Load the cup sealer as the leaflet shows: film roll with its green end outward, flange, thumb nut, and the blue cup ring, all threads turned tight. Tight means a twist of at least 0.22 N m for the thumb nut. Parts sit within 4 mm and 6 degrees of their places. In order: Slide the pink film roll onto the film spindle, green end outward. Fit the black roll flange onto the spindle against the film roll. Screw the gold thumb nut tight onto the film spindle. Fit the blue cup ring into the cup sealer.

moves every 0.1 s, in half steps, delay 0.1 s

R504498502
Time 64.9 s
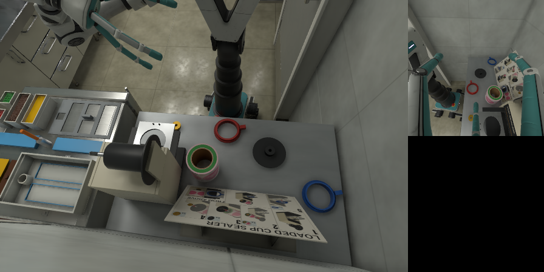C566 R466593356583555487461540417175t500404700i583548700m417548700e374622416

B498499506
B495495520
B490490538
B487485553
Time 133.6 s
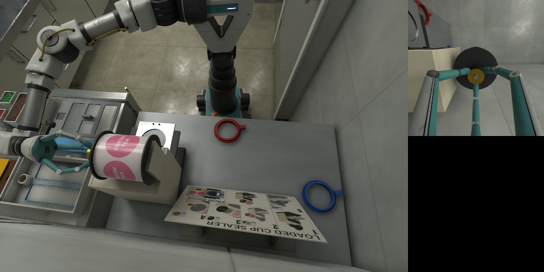C566 R410636303599500486491426434034t500477698i520511699m480511699e367624400

R502498502641500482500
R502498502642500480500e505486489
R502500502616500484500
R502500502572500489500
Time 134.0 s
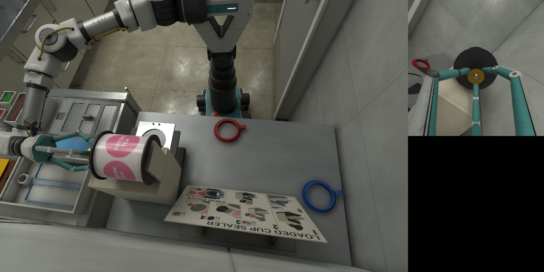C566 R410636303599500486486489402034t500477698i520511699m480511699e368622399

R502500502531500497500
hold
R502500502502500500500
hold
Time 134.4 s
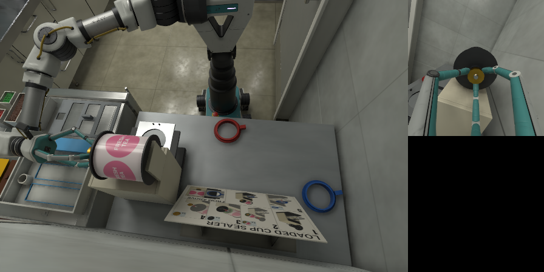C566 R410636302599500486486511402034t500477698i520511699m480511699e368621399

Rt500518495i474489491m524484490
R502500502496500501500t500506499i491496498m508494498
R502500502485500503500t500499500i501500500m499500500
R502498502447500509500i501501500m499501500
R502498502405500514500t500499500i501501500m499501500
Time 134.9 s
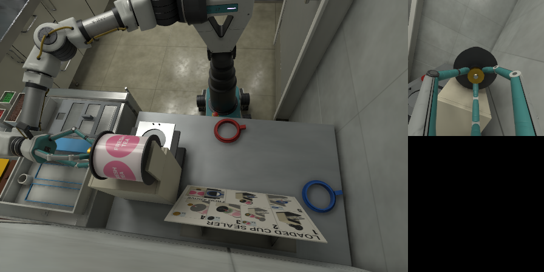C566 R410636302599500486486502401038t500474698i522513699m478512699e368621399

R502498502373500517500t500499500i501501500m498501500
R503498503363500519500t500497500i502501500m497502500e503514495
R503496503358500520500
R503496505358500520500t500500499
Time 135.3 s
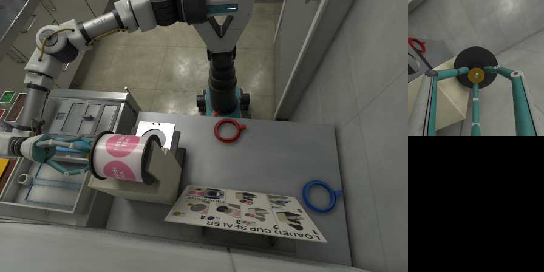C566 R410636302599500486489432427044t500471699i524514699m475514699e367623400

R503496503358500520500i501500500
R503498503358500520500t500499501i502501500m499501500
R503496503358500520500t500497501i502502500m498501500e504514491
R503496503358500520500t500497501i502501500
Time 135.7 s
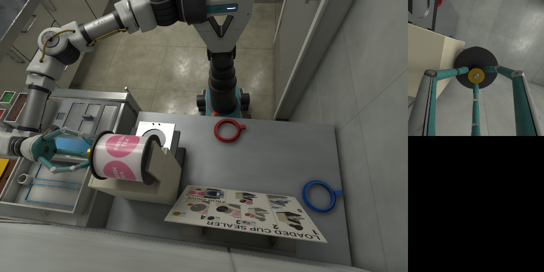C566 R410636302599500486500400501047t500471699i526515699m474515699e367626400

R503496503358500520500i501501500m499501500
R503496503358500520500
R503498503358500520500
R503498505358500520500e504514493
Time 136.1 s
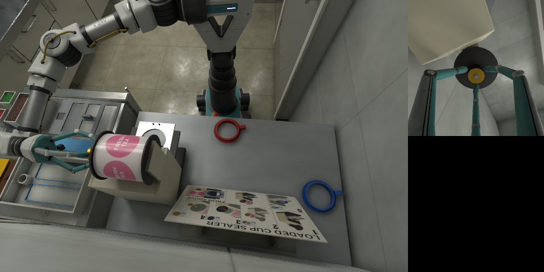C566 R410636302599500486510433574049t500469699i527516699m473515699e368629400

R503498503358500520500
R503496503358500520500
R502496502358500520500
R502496502359500518500
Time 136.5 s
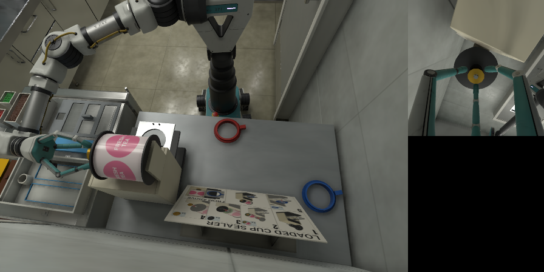C566 R410636302599500486514510599049t500469699i527516699m473516699e368631400

R502498502359500518500e506514491
R503498503359500518500
R503498505358500520500
R503496505358500520500
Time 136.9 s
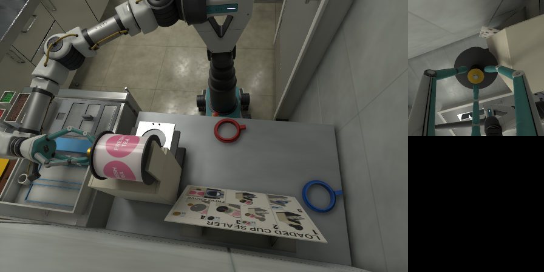C566 R410636302599500486508580559049t500469699i527516699m473516699e368633400

R502496502358500520500
R502496502358500520500e506516491
R503498503359500518500
R503496503359500518500t500502500i498499500m502499500
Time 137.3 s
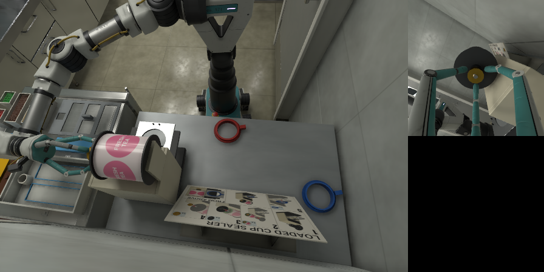C566 R410636302599500486498600491049t500469699i527516699m473516699e368635399

R503498503359500518500t500507500i493496500m507496500
R503498503367500518500t500501500i499499500m501499500e506514489
R503498503405500514500t500507499i490494498m510494498
R503496505458500507500t500517495i478487492m521488493
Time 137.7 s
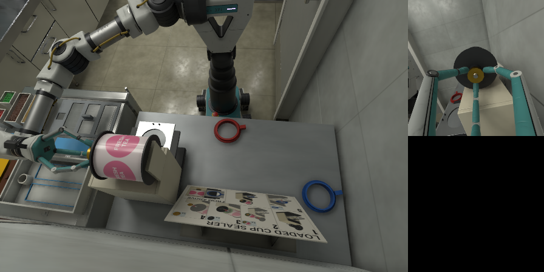C566 R410636302599500486489563423041t500472699i523513699m477513699e369637399

R503496503529500496500t500528491i467481486m532482487
R502496502588500489500t500527491i468480486m532483487
R502496502625500482500
R502498502637500481500t500522493i471482488m528485489
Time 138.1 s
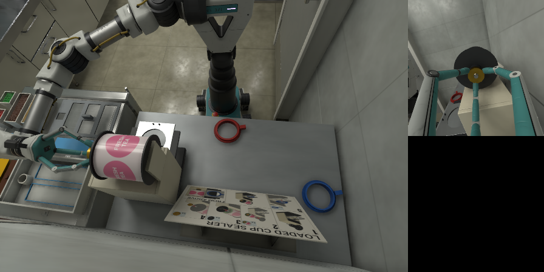C566 R410636303599500486491576435034t500476698i520512699m480511698e368637399

R502498502642500480500t500525492i468480486m532484487e502484492
R502498502642500480500
R502498502643500482500
R502498500641500482500
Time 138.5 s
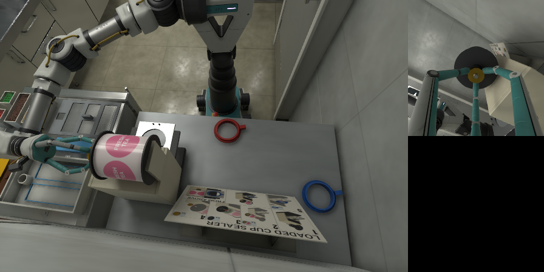C566 R410636303599500486502599511034t500476698i520512699m481511698e368634399

R502498500641500482500
R502498500642502480500
R502498502644502480500e499488496
R502500502644500480500
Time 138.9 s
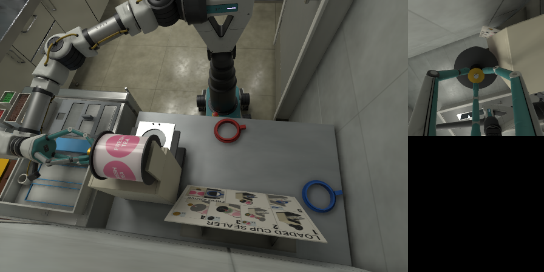C566 R410636303599500486511559580034t500476698i520512699m480511698e368632399

R502500502644500480500
R502500502642500480500
R502500502641500482500e503488495
R502498502641500482500
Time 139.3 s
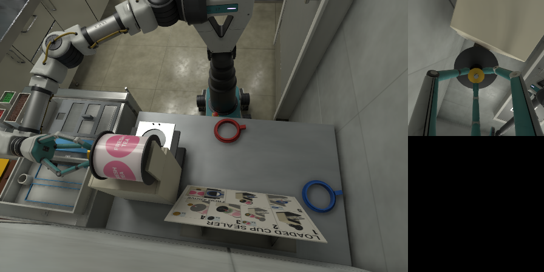C566 R410636302599500486513469594034t500476698i520512699m480511698e368630400

R502498502641500482500
R503498505642500480500t500524492i468479485m532484486
R503498505642500480500e502488490
R501498504644500480500
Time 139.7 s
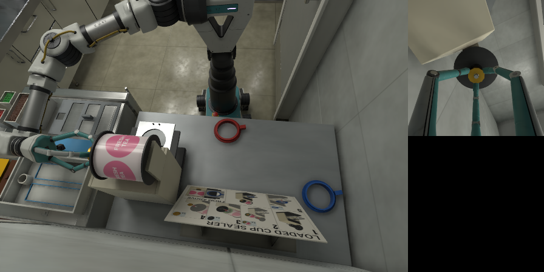C566 R410636302599500486507414550034t500476698i520512699m481511698e367628400

R501498504644500480500
R501498504642500480500
R501498504642500480500
R501496504642500480500e503488486
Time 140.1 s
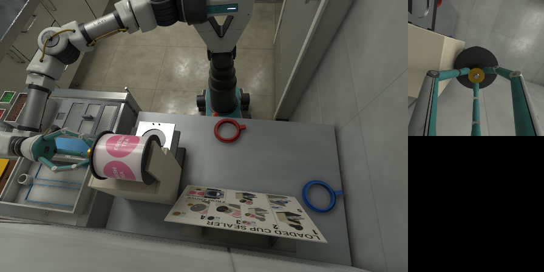C566 R410636302599500486494408460034t500477698i521512699m481511698e367625400

R501496504642498480500
R501496504642500480500
R502496502642500480500
R501496504635500482500e505486487
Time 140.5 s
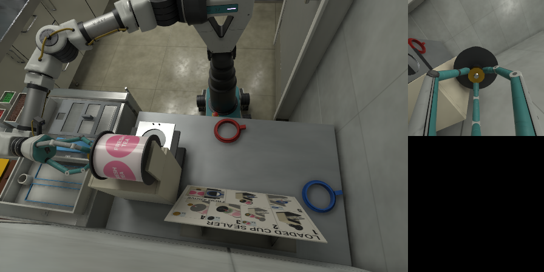C566 R410636302599500486486468406034t500476698i521512699m481511698e367623400

R502496502595500486500
R502496502551500493500
hold
hold
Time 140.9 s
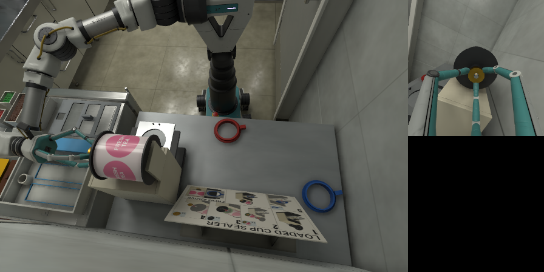C566 R410636302599500486486510402034t500476698i521512699m481511698e368621399

Ri467480485m531485487
hold
Rt500512497i482490494m516492495
R502496502494500501500t500499500i500500501m500499500
R502496502468500505500i501500500m499500500
R502496502426500510500t500499500i501500500m499501500
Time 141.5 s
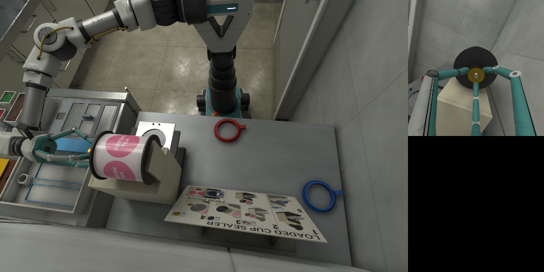C566 R410636302599500486486506401038t500474698i522513700m479511699e368621399

R503496503388500516500t500499500i501500500m499502500
R503496503367500518500t500498500i502501500
R503496503360500521500i503501500m499502500e503514488
R503496503358500520500i503501499
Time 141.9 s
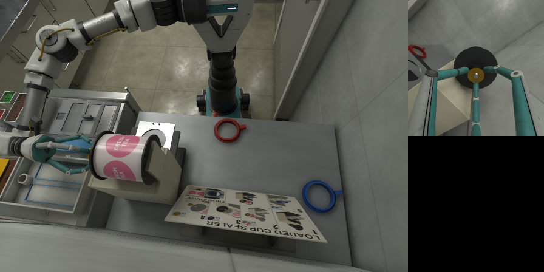C566 R410636302599500486488449415041t500473698i524514699m478513699e367623400

R503496503358500520500t500498500m496502500
R503496503358500520500i501501500
R503498503358500520500t500498501i501501501
R503498503358500520500t500498501m498501501e504514491
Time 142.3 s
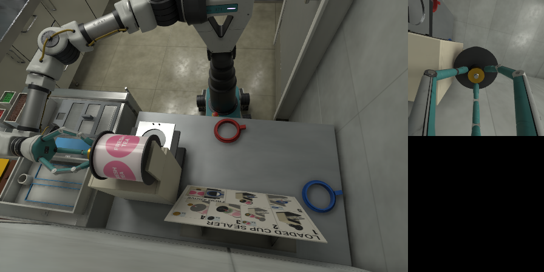C566 R410636302599500486497402480047t500470699i527515699m474515699e367625400

R503498503358500520500
R503496503358500520500
R503496503358500520500
R503496505358500520500e504514493
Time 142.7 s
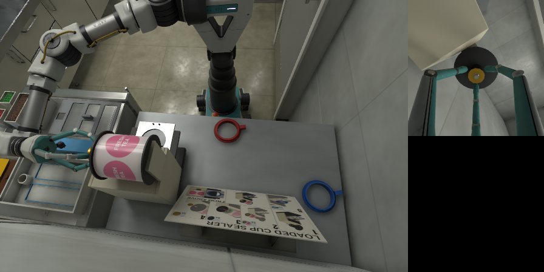C566 R410636302599500486509426566050t500469699i527515700m473516700e368628400

R503496505358500520500
R503496503358500520500
R503498503358500520500
R503498503359500518500
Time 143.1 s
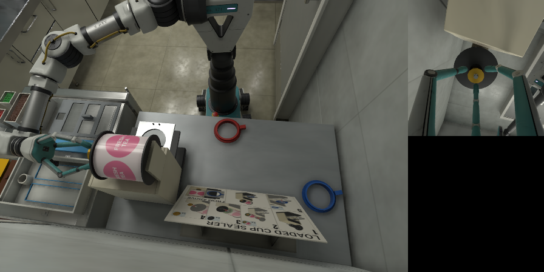C566 R410636302599500486514500599050t500469699i527515700m473516700e368630400

R503498503359500518500e506514493
R503496503359500518500
R503496503358500520500
R503496503358500520500
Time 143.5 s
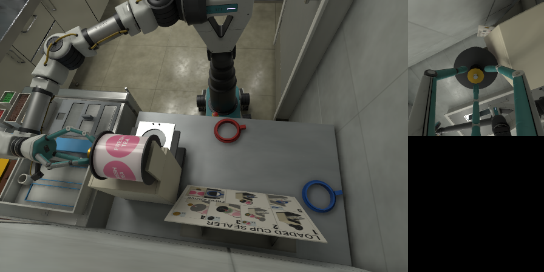C566 R410636302599500486509573567050t500469699i527515700m473516700e368632400

R502498502358500520500
R502496502359500518500e506514489
R503498503358500520500
R503496505358500520500
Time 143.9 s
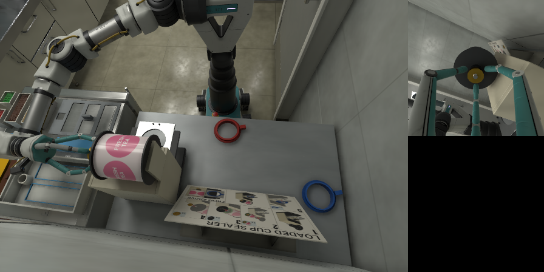C566 R410636302599500486500600502050t500469699i527515700m473516700e368634399

R503496505358500520500t500505500i495497500m505497500
R503498503359500518500t500511500i490495500m510494500
R503498503384500516500t500507499i491495498m509495498e506516489
R503498503428500509500t500515495i481489493m519489493
